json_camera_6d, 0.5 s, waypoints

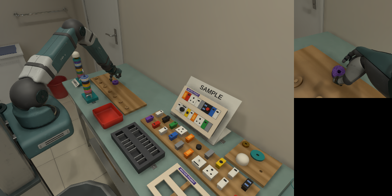R -245 -148 1350, -27 60 76, 69 -42 58, 38, tips 15 11 124, 15 83 126, 6 44 74. Base. Camera 718, -1 -81 -58
{"arm": {"position": [-0.245, -0.148, 1.350], "rotation": [-0.667, -0.683, 0.298, 0.694, -0.423, 0.582], "gripper": 0.038, "thumb": [0.015, 0.011, 0.124], "index": [0.015, 0.083, 0.126], "middle": [0.006, 0.044, 0.074]}, "base": [0.000, 0.000, 0.000]}

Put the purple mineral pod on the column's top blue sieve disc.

{"arm": {"position": [-0.245, -0.128, 1.364], "rotation": [-0.668, -0.684, 0.295, 0.692, -0.424, 0.584], "gripper": 0.033, "thumb": [0.015, 0.014, 0.124], "index": [0.015, 0.080, 0.126], "middle": [0.006, 0.044, 0.074]}, "base": [0.000, 0.000, 0.000]}
